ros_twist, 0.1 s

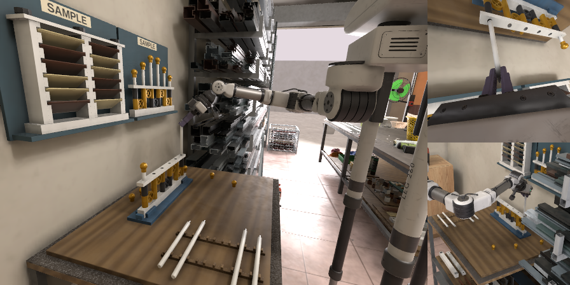R 826 -179 298, 62 35 -71, -49 87 0, 11. Base. Camera 448 700 447, 24 -94 -24, -96 -26 4

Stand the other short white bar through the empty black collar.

twist: {linear: {x: 0.002, y: -0.001, z: -0.023}, angular: {x: 0.00, y: 0.00, z: 0.00}}
gripper: {position: 0.000}
cmd_vel: {linear: {x: 0.000, y: 0.000}, angular: {z: 0.00}}
